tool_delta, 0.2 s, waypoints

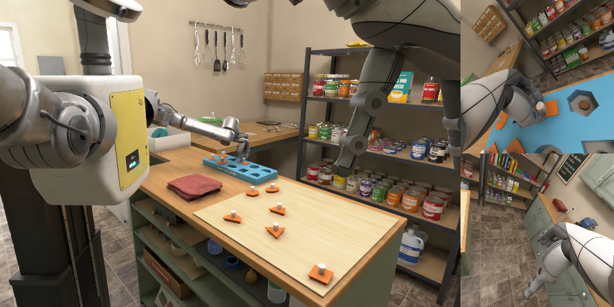R 165 79 242, 0 100 0, 100 0 -1, 104, tips 9 -10 133, 25 112 135, 7 113 135, -11 113 131. L 74 449 1435, 3 100 7, -48 8 -87, 23, tips 15 -29 134, 26 -70 135, 6 -68 134, -11 -45 63. Base. Camera 515, 0 28 96, 100 0 0

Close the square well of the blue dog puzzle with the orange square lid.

R500500500 L501500484500500500516t498508500i500491500m500490501r500501505 B500500500
